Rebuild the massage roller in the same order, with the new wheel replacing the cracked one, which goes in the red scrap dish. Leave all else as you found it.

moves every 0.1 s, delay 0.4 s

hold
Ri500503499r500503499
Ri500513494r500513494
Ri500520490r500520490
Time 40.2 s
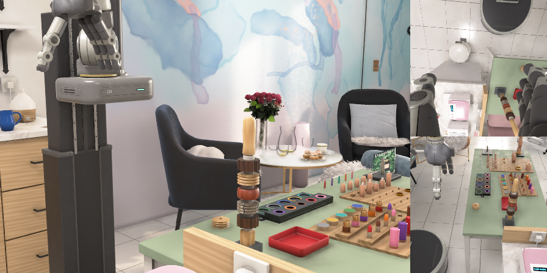C511 R425511547500600500572500570152t500408676i530590678m500590678r470590678e416405638

Ri500528482r500528482
Ri500522485r500522485
Ri500515489r500515489
Ri500508494r500508494
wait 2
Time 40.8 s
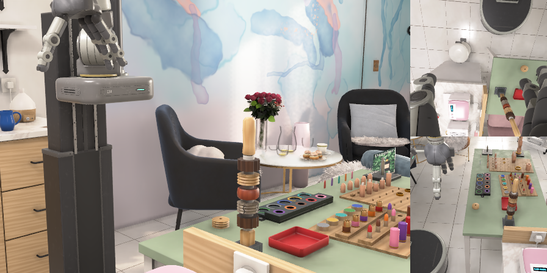C511 R425511547500600500572500570152t500407676i530613666m500590678r470613666e416405638

R500501500
R500505500e500505500
R500511500e500512500
R500516500e500517501
R500520500e500520500
R500524500e500521499
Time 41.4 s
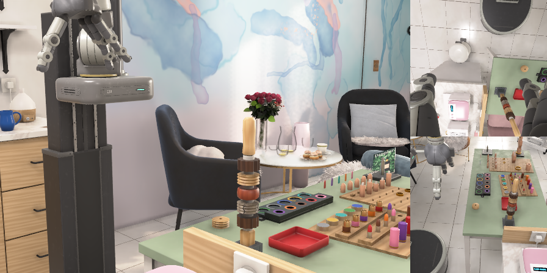C511 R425512547500600500572500570152t500407676i530623658m500590678r470623658e416406638

R500526500e500521498
R500523500e500520499
R500520500e500520500
R500519500e500520501
R500520500e500520501
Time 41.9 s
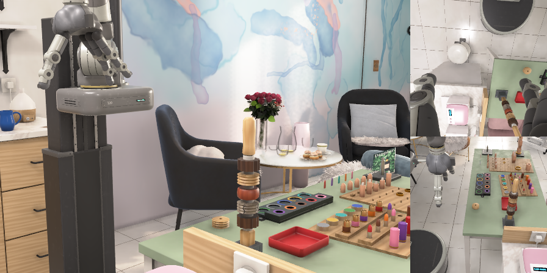C511 R425523547500600500572500570152t500407676i530623658m500590678r470623658e416415638

R500519500e500520501
R500520500e500520501
R500519500e500520501
R500520500e500520500
R500520500e500520500
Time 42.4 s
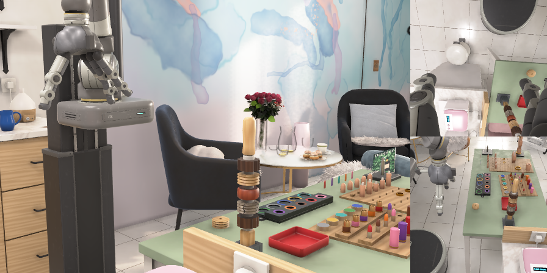C511 R425535547500600500572500570152t500407676i530623658m500590678r470623658e416426638

R500520501e500520500
R500519500e500520501
R500520500e500520500
R500520500e500520500
R500520500e500520500
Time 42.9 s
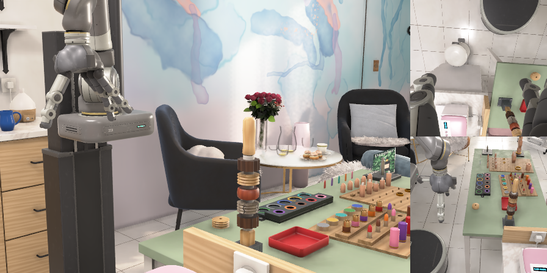C511 R425546547500600500572500570152t500407676i530623658m500590678r470623658e416437638

R500519500e500520500
R500518500e500520501
R500515500e500520502
R500510500e500515502
hold
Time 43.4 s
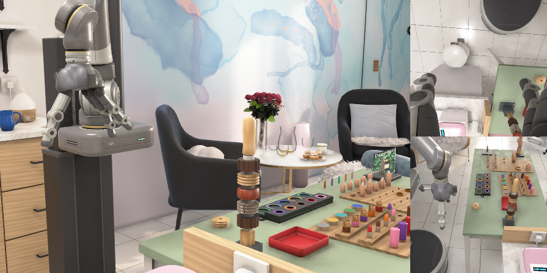C511 R425557547500600500572500570152t500407676i530623658m500590678r470623658e416448638

hold
hold
hold
hold
hold
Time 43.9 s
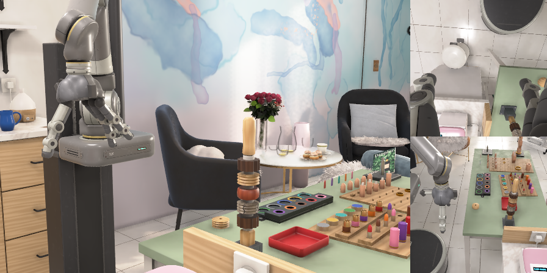C511 R425562547500600500572500570152t500407676i530623658m500590678r470623658e416456638

B505500509
B514500524
B524501542
R503501500 B531502555
B535502561
B536502560
B532502555
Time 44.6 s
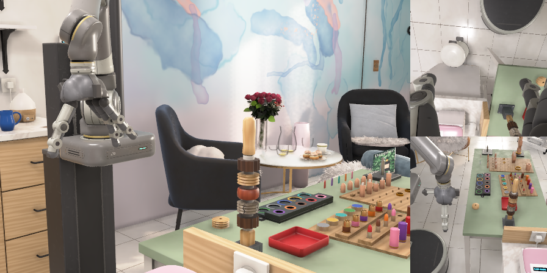C511 R434562545500600500568500573152t500407676i530623658m500590678r470623658e422456635

B525501545
B516501528
B507500511
R498500499
hold
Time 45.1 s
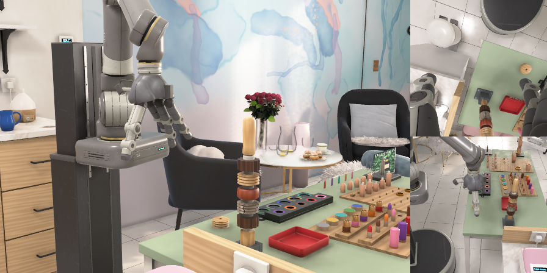C511 R473562543500600500552500585152t500407676i530623658m500590678r470623658e440456629

hold
hold
hold
Rt500501500m500499500
R500499500500502500500t500509500m500491500
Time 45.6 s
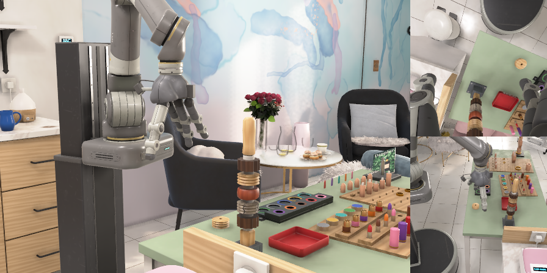C511 R481562544500600500548500588152t500407676i530623658m500590678r470623658e446456628

R500497500500505500500t500512500m500488500
R500495500500510500500t500511500m500489500
R500493500500515500500t500509499m500490499
R501490500500520500500t500507499m500489499
R501487500500525500500t500507499m500489499
